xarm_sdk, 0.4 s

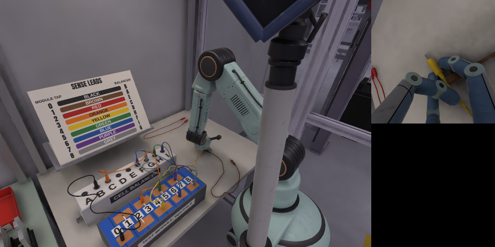R 399 -140 20, 27 -64 -72, -27 67 -69, 28, tips 0 28 102, 16 9 147, -16 9 147. Base. Camera -166 573 742, 61 -58 -54, -68 -73 3
arm.set_servo_cartesian([399.0, -139.9, 19.7, -136.0, 0.4, -157.9])
arm.set_gripper_position(165)
arm.move_thumb(0.0, 28.1, 102.2)
arm.move_index(16.4, 9.1, 146.9)
arm.move_middle(-16.2, 9.0, 146.9)
base.move(0.0, 0.0, 0.0)

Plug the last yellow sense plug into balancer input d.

arm.set_servo_cartesian([399.1, -139.9, 19.3, -136.0, 0.5, -157.9])
arm.set_gripper_position(23)
arm.move_thumb(0.0, 28.0, 102.3)
arm.move_index(2.4, 1.1, 139.9)
arm.move_middle(6.4, -3.7, 132.4)
base.move(0.1, 0.0, 0.0)
